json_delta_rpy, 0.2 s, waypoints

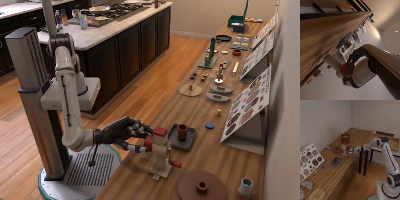R 540 -555 126, 91 -41 4, 42 90 -11, 64, tips 21 24 177, 34 109 178, 9 109 178, -14 57 93, -30 56 84. Base. Camera 564 -1288 789, -2 85 -53, 100 3 0

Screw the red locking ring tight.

{"arm": {"position": {"x": -0.9, "y": 1.1, "z": 0.0}, "rotation": {"roll": -23.8, "pitch": 11.5, "yaw": -2.9}, "thumb": {"thumb_x": -0.1, "thumb_y": -0.7, "thumb_z": 0.0}, "index": {"index_x": 0.0, "index_y": -0.1, "index_z": 0.0}, "middle": {"middle_x": 0.0, "middle_y": 0.6, "middle_z": 0.0}, "ring": {"ring_x": -0.1, "ring_y": 0.0, "ring_z": -0.4}, "little": {"little_x": 0.4, "little_y": 0.1, "little_z": -0.1}}}
